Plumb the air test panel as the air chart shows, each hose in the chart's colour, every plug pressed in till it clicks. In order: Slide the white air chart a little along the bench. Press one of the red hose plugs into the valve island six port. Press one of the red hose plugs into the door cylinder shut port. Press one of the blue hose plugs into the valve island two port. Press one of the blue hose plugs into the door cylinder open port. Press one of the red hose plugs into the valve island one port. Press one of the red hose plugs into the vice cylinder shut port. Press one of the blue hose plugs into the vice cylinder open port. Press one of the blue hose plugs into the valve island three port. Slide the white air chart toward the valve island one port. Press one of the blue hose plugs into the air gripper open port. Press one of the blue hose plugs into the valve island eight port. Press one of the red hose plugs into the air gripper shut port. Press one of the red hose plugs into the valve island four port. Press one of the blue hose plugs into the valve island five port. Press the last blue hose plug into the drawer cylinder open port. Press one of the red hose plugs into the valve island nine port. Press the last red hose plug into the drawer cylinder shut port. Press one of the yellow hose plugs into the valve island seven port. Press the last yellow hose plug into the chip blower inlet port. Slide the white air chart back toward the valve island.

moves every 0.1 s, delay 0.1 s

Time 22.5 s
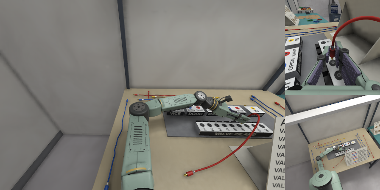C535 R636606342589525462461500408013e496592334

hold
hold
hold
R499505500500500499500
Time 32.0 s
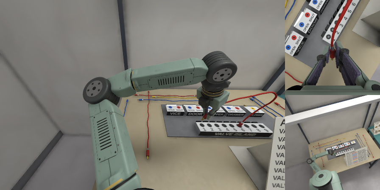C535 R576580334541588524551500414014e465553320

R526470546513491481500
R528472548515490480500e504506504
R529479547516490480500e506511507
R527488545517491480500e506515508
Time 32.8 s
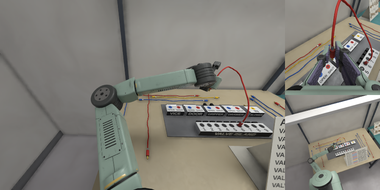C535 R596573372570540559564500423014e464573326

R497553512506517491500e476552493
R497549509504516493500e481533491
R498542506502512496500e487518493
R498535504501508498500e493507496
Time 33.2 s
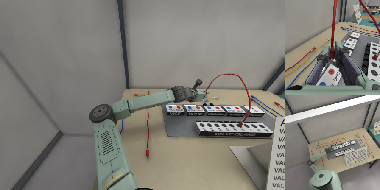C535 R595594377586527543545500411014e456589323

R499530502501505499500e497507498
R499523501e499506499
R500513500500501500500e501505500
Re500501500
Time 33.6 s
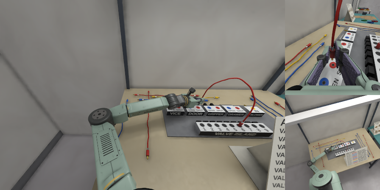C535 R594605378589525538539501408014e455592322

hold
hold
hold
hold
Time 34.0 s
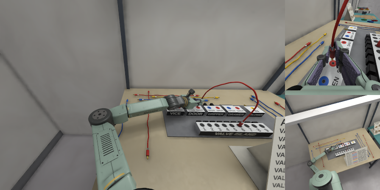C535 R594605378589525538539500408014e455591322

R499502498501500497500
R499504497501500496500
R499505498501500497500
R500505500
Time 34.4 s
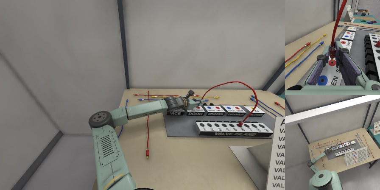C535 R594607377590521538539500408014e455597321

R500505500
R500506500
R500506500
R500507500
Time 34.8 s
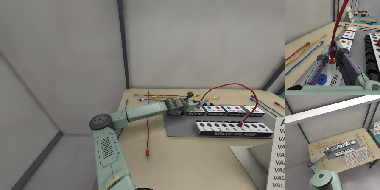C535 R594609377590521538539500408014e455599321

R500506500
R500505500
hold
hold
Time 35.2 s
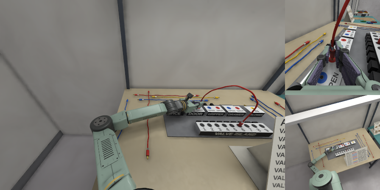C535 R594611377590520538539500408014e455601321

R500502500
hold
hold
R500505500
R501508500499500501500
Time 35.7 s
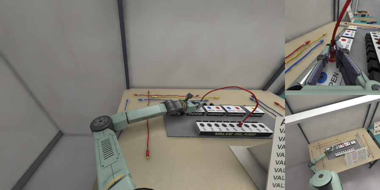C535 R594611377590520538539500408014e455601321

R501512500498500502500
R501515500498500503500
R501518500
R501521500
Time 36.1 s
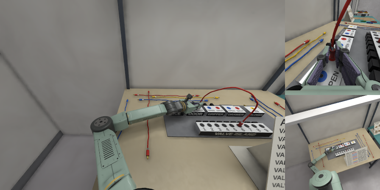C535 R594612378590520538539500408014e455603321

R502517500498500503500
hold
hold
hold
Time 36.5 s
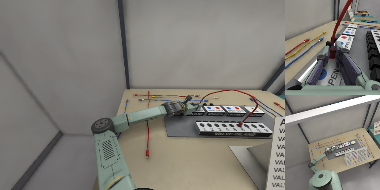C535 R594614378590520538539500408014e455605321

hold
R501507500499500502500e500495501
R500501500499500501510
R500500500
R500499499500500500500
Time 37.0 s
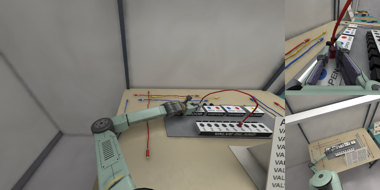C535 R594614377590521538539500408018e455603320

hold
R498499499
R486494496500500501500
R472488492499499503500
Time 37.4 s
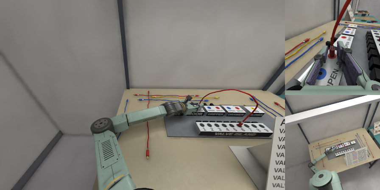C535 R593614377590521538539500408024e453602319

R459480494496495509500e469452485
R455477499492493515500
R459478506490492519500
R464483513489492522516e502416488
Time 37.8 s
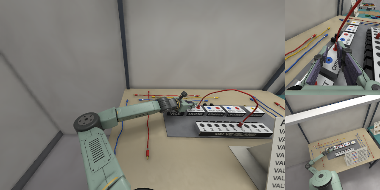C535 R576606375583537543546500411024e442576312

R465487520488494523500e510442493
R462491522487497522500e511468498
R454495526486502523500e513486505
R450501527486507524500e517495511
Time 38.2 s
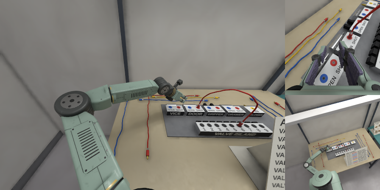C535 R560601384562568539552501415040e446559311

R447504528487511525500
R446507527488513525500
R446508526490514525500
R447508525491515525500
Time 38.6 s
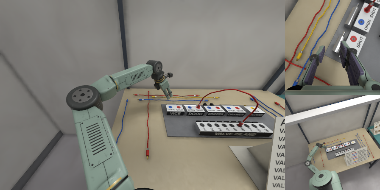C535 R537602395539591516537500407040e457557318

R447507526493516525500
R447506527495516525500
R451507526497514524500
R456508524498513523500
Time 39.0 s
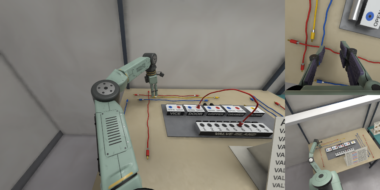C535 R515605406508600501515500401040e473557325

R462514521499511520500
R470520516499509516500
R481522510500505510500
R491521506501503506500
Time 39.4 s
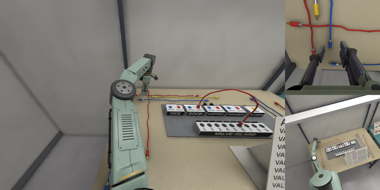C535 R500611413483598499500499400040e482561329

R497513503
hold
hold
hold
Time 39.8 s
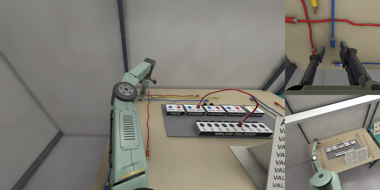C535 R499616414480598500499500400040e481562329

R501506500500500500483
R502511500500499500500
R502517500
R502520499
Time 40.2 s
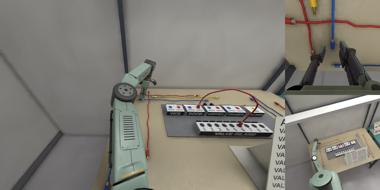C535 R499620414479598500500500400030e481564330

R501520499
R500515500
R500510500
R500506500
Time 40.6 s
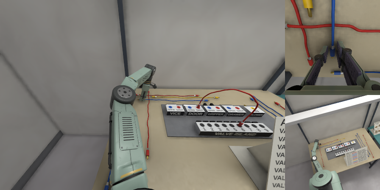C535 R500627414479598500500500400023e479566330

R500503500
R500503500500500500477
R500502500
hold
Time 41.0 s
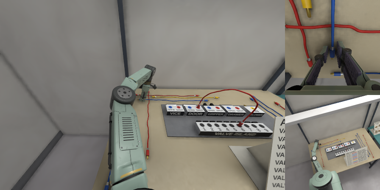C535 R500627414480598500500500400018e479567330

hold
hold
hold
hold
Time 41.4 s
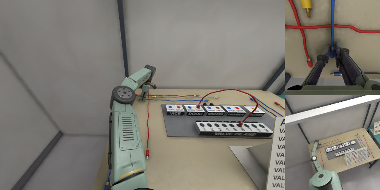C535 R500627414479598500500500400014e479567330

hold
R495487500500499498500
R489471498500499494500
R478459493500498488500
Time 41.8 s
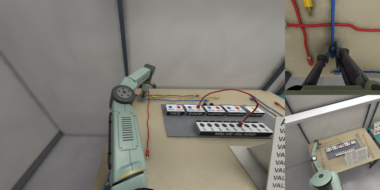C535 R497621414483599500501500400014e477564328

R469458489500498483500
R461460486500498478500
R457463483500498476500
R453465480501497474500
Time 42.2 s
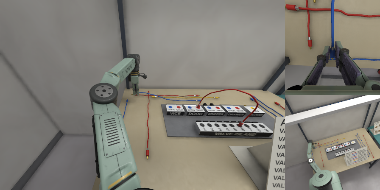C535 R482604408512599501504500400014e459559320

R453469477501497473500
R453472473501498473500
R455474469501499473500
R458475462501500473500
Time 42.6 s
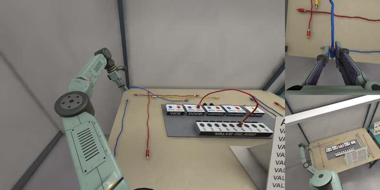C535 R462592397549587504508501400014e440563307

R463478457501501474500
R470481451501502476500e463519461
R476484446500503477500e465522457
R486488442500504478500e467527452
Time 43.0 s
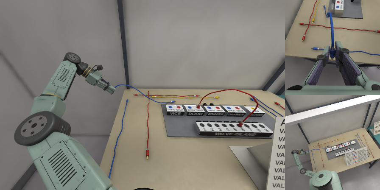C535 R449583376576565505506501400014e424571290

R494491440500504479500
R503494439500504481500
R511497439499503483500
R522500441499503485500e487536446
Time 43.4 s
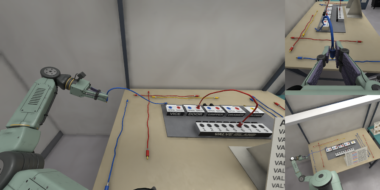C535 R450581351591542503503501400014e413586266

R531501447500503487500e493533451
R538502457499503490500e497528461
R541502465499503493500
R539502475499502496500
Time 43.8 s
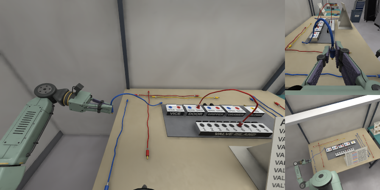C535 R465580332596529500500500400014e411597248

R537502482500501497500
R523502491
hold
R501501500
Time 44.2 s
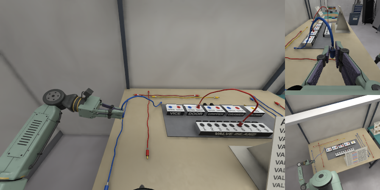C535 R474581327596527499499500400014e412601245

hold
R501500500
B500498500
B499493500
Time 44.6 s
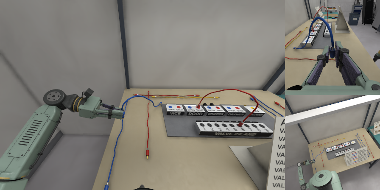C535 R475581327596526499499500400014e412601245

B497485500
B495477500
B493470500
B493465500
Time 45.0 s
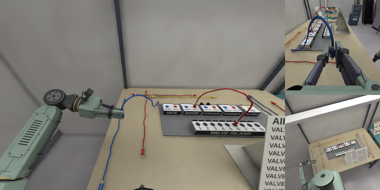C535 R475581327596526499499500400014e412601245

B493462500
B492462500
B492462500
B493465500
